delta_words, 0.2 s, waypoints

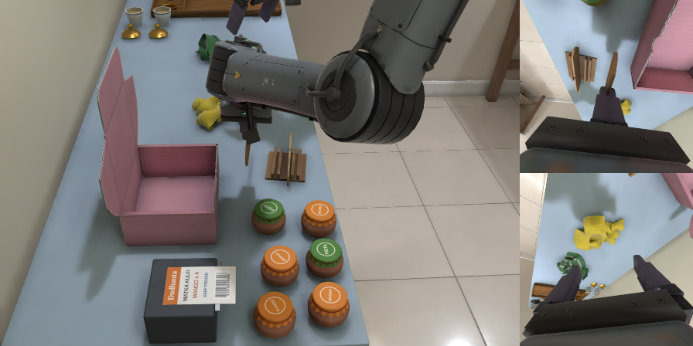R -19 470 1115, -32 91 25, -67 -3 -74, 94. L -17 606 876, 2 91 42, -100 -1 7, 3. Base. Camera 754, 1 63 77, 100 -1 0

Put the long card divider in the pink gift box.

R right 0 L left 43 up 2 near 27 ccw 2 close 3 B500500500
